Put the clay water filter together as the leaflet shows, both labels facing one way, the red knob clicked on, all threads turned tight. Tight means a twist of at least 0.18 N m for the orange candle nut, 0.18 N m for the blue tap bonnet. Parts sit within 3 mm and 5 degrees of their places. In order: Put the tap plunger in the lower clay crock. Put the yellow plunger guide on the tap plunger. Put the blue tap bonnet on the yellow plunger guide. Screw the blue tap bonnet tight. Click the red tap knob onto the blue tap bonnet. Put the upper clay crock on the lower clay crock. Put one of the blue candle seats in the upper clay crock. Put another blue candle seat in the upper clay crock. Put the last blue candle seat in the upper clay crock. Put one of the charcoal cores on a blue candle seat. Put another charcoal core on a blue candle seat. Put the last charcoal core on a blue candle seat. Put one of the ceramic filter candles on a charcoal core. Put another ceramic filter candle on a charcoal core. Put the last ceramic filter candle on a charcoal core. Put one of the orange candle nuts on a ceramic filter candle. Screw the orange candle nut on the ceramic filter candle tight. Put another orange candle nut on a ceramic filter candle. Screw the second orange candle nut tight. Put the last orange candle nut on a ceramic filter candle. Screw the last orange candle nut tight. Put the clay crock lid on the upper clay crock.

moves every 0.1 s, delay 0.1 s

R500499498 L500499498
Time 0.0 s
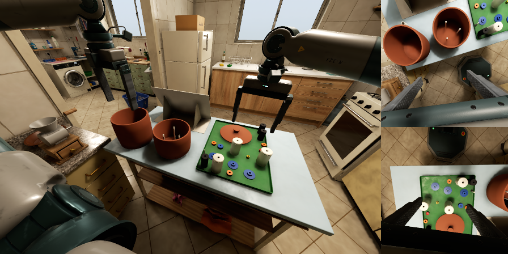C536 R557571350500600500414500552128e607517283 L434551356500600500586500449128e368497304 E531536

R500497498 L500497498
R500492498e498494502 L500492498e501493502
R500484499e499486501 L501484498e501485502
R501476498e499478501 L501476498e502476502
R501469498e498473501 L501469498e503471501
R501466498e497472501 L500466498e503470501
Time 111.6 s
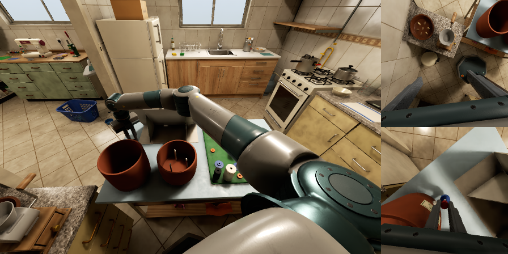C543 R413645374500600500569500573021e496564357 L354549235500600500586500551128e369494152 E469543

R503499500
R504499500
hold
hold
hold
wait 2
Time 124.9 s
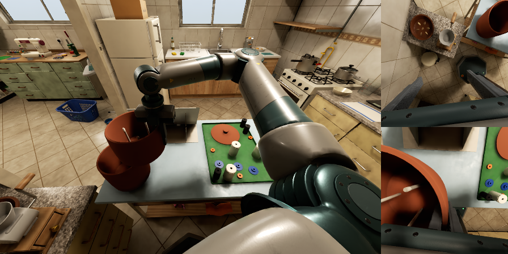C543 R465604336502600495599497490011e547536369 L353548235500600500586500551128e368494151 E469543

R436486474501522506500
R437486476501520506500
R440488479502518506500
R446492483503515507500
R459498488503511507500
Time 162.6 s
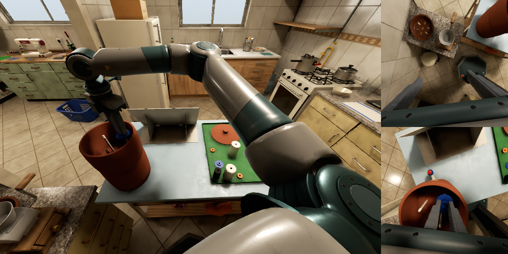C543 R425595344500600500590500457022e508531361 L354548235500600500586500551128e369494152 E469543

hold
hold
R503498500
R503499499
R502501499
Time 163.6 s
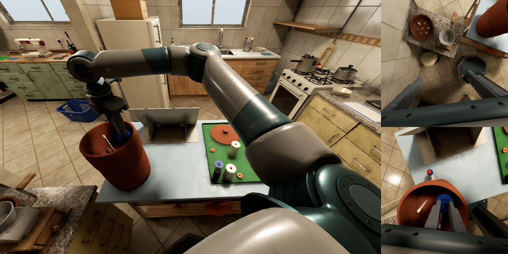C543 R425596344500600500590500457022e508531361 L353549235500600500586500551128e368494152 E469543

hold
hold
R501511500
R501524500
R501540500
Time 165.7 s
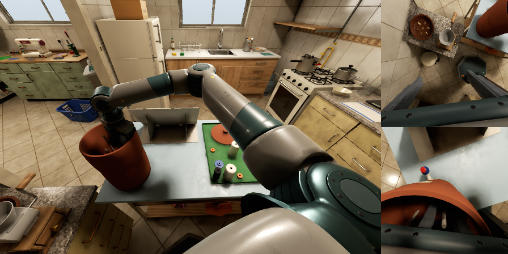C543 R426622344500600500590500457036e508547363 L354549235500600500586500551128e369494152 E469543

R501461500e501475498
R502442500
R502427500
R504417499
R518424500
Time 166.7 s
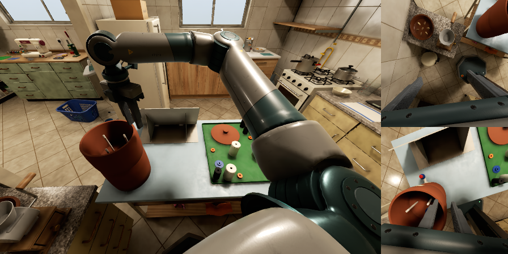C543 R446586345499600501590501457036e525525365 L354549235500600500586500551128e369494152 E469543

R584533503499500499500
R581539503
R579543503e578529500
R579545503e578529494
R579545503e578528488
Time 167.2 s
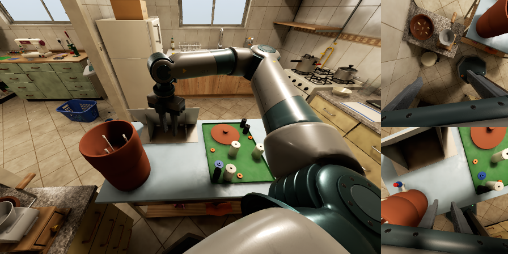C543 R479600347499600500590501457036e558534368 L353549235500600500586500551128e368494152 E469543

R578545503
R578545503
R577545503
R577544503
R577544503
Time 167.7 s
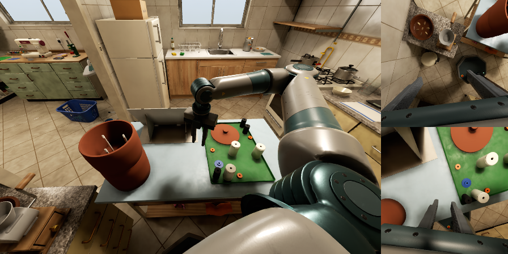C543 R510619349500600500590500457036e591546360 L353548235500600500586500551128e368494152 E469543

R574547503
R568553503
R553561502
R534567501e520514482
R517564500
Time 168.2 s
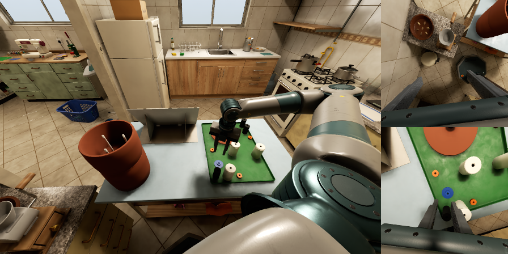C543 R537641350500600499590500457036e619556342 L353548235500600500586500551128e367494152 E469543

R506552499
R501535499
R500518499
hold
hold
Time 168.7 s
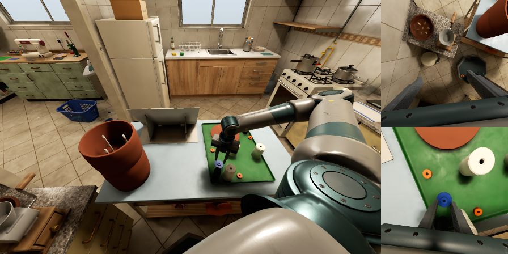C543 R540659350500600500590500457036e619561342 L353549235500600500586500551128e368494152 E469543

hold
hold
R500508499
R500516499
R501520499
R501518499
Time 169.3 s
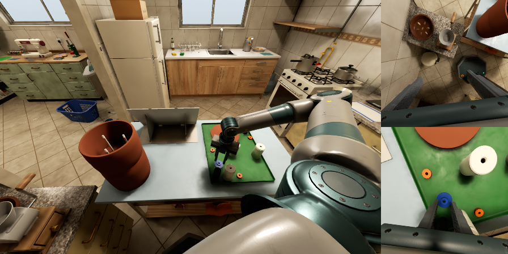C543 R540661350500600500590500457036e618562342 L353549235500600500586500551128e368494152 E469543

R501514500
R500512499
R500507499
hold
hold
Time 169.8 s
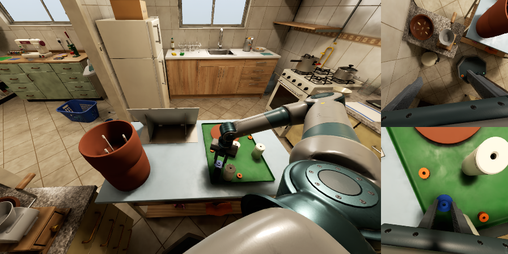C543 R540668350500600500590500457036e616564343 L353549235500600500586500551128e368494152 E469543

hold
R501500499500500500464
hold
hold
hold
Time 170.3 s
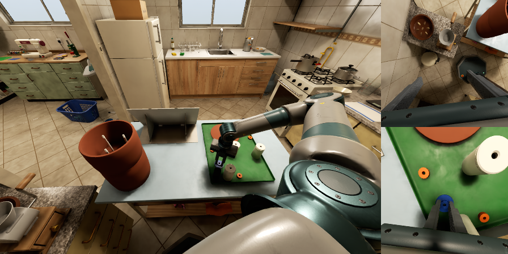C543 R540668350500600500590500457022e616564343 L353549235500600500586500551128e368494152 E469543

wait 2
R500498500
R499490500
R496480500500499500500
R488464499500497500500e496487505
R476452497500494500500
R459444497500492500500
R445443496500490500500
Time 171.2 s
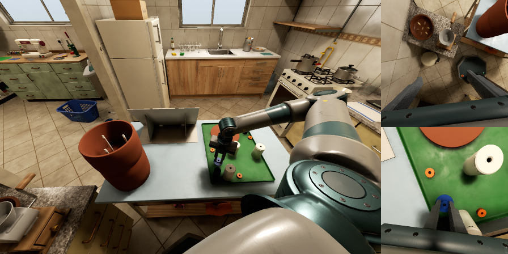C543 R536659350500600500592500460022e616561344 L353549235500600500586500551128e367494152 E469543

R437443496500488500500
R433443495500487500500e437479540
R433442495499486500500
R433441495499486500500
R434441495499485500500
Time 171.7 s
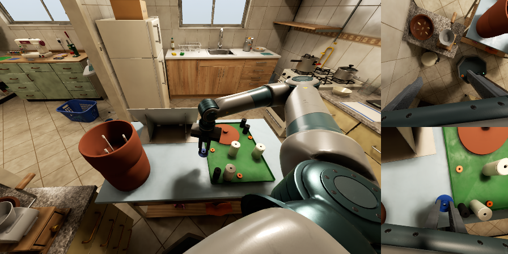C543 R512635349500600500597500475022e595554359 L353548235500600500586500551128e368494152 E469543

R433442495500484500500
R433443495500484500500e428465517
R433443495500484501500
R434442495500484501500
R434442495500483501500
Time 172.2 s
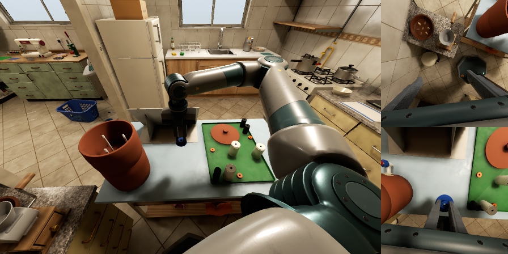C543 R484611347501600499600499498022e566540368 L353548235500600500586500551128e368494152 E469543

R432445495500483501500
R430449495500484501500
R425456495501485501500
R422464495501485501500
R418474495501486501500
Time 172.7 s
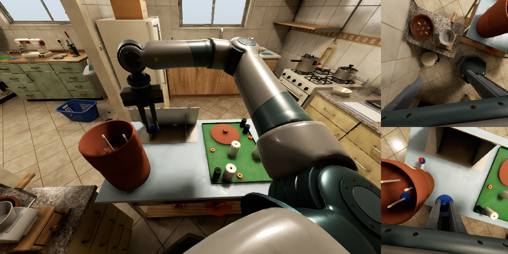C543 R454589346501600499598500521022e536528367 L353548235500600500586500551128e368494152 E469543

R416483495501486501500
R414490495501488501500
R416497495501489501500
R427513496501490501500
R443530497501492502500
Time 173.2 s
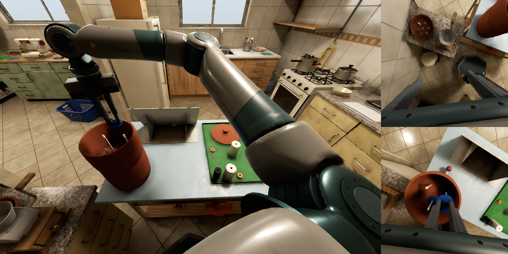C543 R419581344501600499592499540022e502525357 L353548235500600500586500551128e369494152 E469543

R466538499501495502500
R485536501
R497524502
R502512501
hold
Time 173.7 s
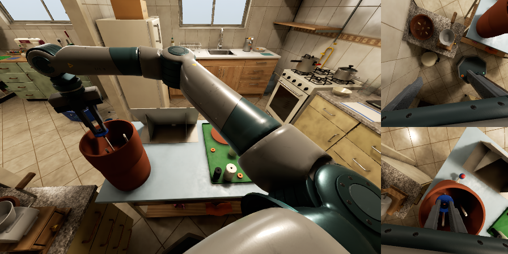C543 R404593343500600499589500546022e489532351 L354548235500600500586500551128e369494152 E469543

hold
hold
hold
hold
hold
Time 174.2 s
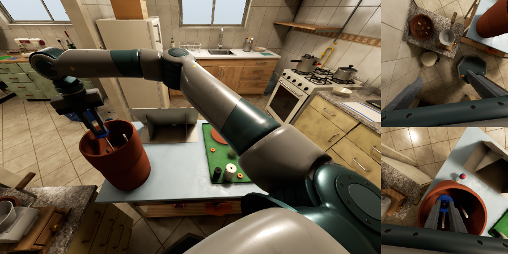C543 R404594343500600500589500546022e489533352 L354548235500600500586500551128e369494152 E469543

R504499500
hold
hold
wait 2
R502500500
R502502500
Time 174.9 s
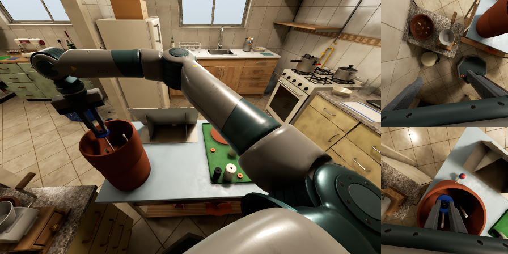C543 R404594343500600500589500546022e489533352 L354548235500600500586500551128e369494152 E469543

R502504500
R502506499
R501507499
R501506499
hold
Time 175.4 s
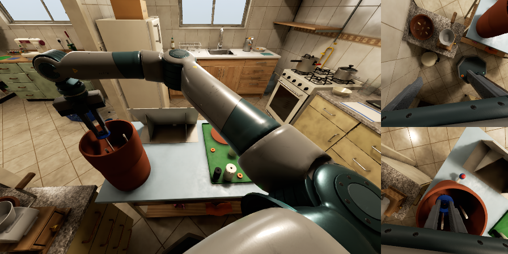C543 R404596344500600500589500546022e489534352 L354548235500600500586500551128e369494152 E469543

hold
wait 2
R501503499
R501501499
R501498499
R501499499
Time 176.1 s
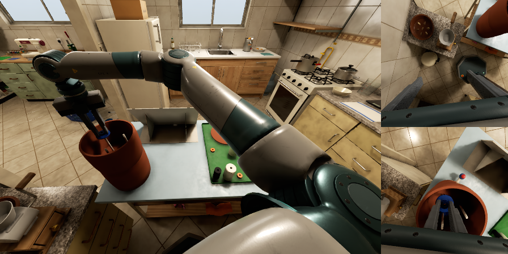C543 R404596344500600500589500546022e489534352 L353548235500600500586500551128e369494152 E469543

R501501499
R502503499
R503505499
hold
hold
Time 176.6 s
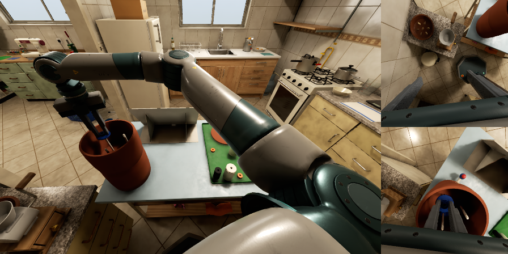C543 R404597343500600500589500546022e489534352 L354548235500600500586500551128e369494152 E469543

hold
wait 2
R502511500
R502525500
R502541500
R502549500
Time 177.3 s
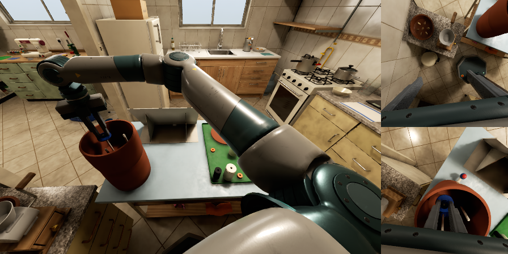C543 R404601343500600500589500546022e489536353 L354548235500600500586500551128e369494152 E469543

R502550500
R502546500
R502535500
R502524500
R502512500
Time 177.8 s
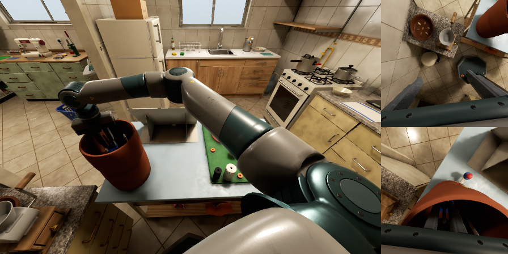C543 R404620343500600499589500546022e489548354 L354548235500600500586500551128e369494152 E469543

hold
hold
hold
R502499500500500500514
hold
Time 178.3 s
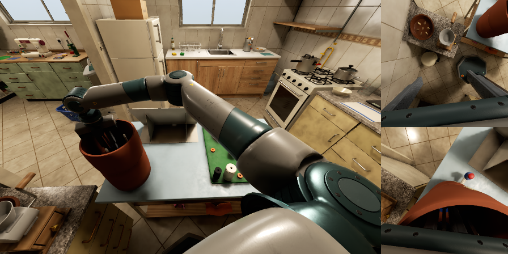C543 R404623343500600500589500546022e489549354 L354548235500600500586500551128e369494152 E469543

hold
hold
R501497499
R501486499
R501472499
R502451499
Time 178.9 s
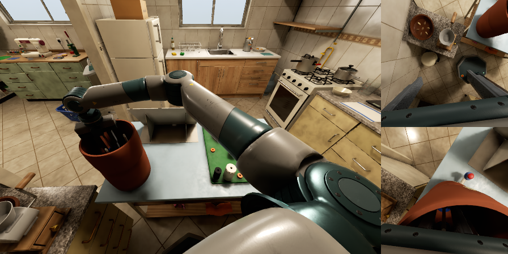C543 R404623343500600500589500546036e489549354 L354548235500600500586500551128e369494152 E469543

R502434499
R502421500
R506417501
R524429507e517457502
R545446516e538468515
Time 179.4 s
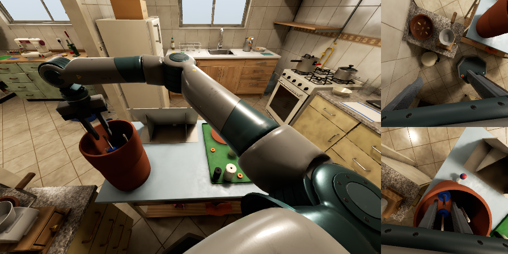C543 R404597344500600500589500546036e490534352 L354548235500600500586500551128e369494152 E469543

R566470524e559482527
R578488529
R584501531
R584507530
R583511529
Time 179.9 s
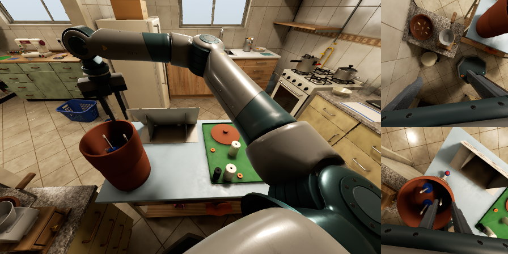C543 R428584353499600500589501546036e513526362 L354548235500600500586500551128e369494152 E469543

R583515529
R583519529
R583523530
R582526529
R581527529e577519496
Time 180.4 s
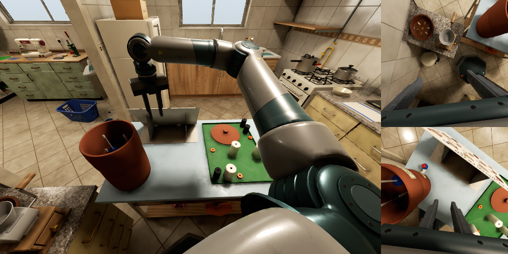C543 R462590365499600500589501546036e547532369 L353549235500600500586500551128e368494152 E469543

R580527528
R580527529
R580527528
R580527528
R579528528
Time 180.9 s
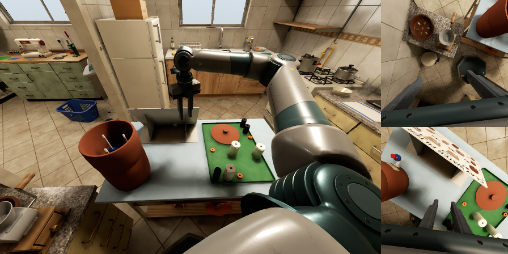C543 R495601377500600500589501546036e579541365 L353548235500600500586500551128e368494152 E469543

R579527529e560514473
R579527529
R579527529
R579527528
R579527528
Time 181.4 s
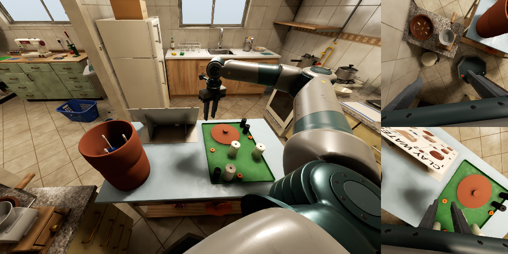C543 R527613389500600499589501546036e604548353 L353548235500600500586500551128e368494152 E469543

R579527528
R579527528
R579527528
R579527529
R579527528e517504484
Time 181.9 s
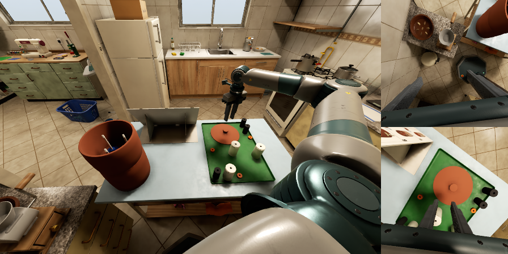C543 R559625401500600499589501546036e619553342 L353548235500600500586500551128e368494152 E469543

R578527528e512502488
R575527527
R569529525
R552529519
R534529511
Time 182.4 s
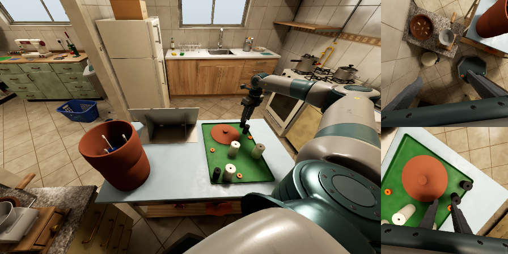C543 R591637413499600499589501546036e624555337 L353549235500600500586500551128e367494152 E469543

R516520505
hold
hold
hold
hold
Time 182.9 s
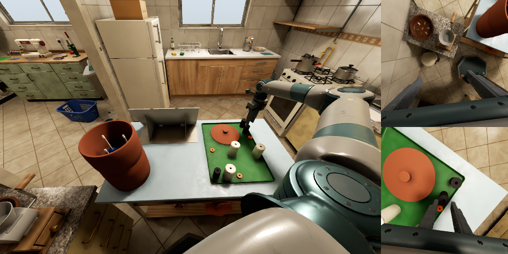C543 R600645416500600499589500546036e623556337 L353549235500600500586500551128e367494152 E469543

hold
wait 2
R498498499
R497498498
hold
hold
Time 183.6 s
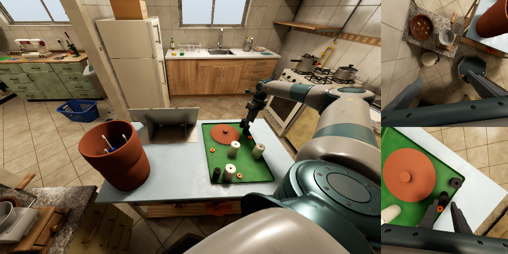C543 R600645416500600499589500546036e623556337 L353548235500600500586500551128e367494152 E469543

hold
R500509499500500500512
R500519499
R499530499
R500534499
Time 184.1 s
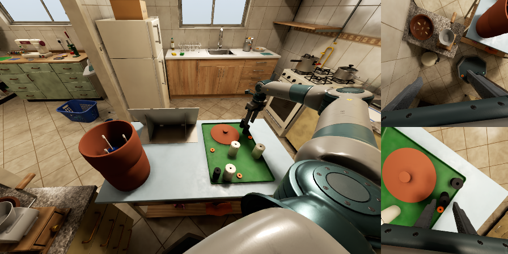C543 R599647416500600499589500546048e623557338 L353549235500600500586500551128e367494152 E469543

R500531498
R501525498
R500518498
R500513499
R500508499
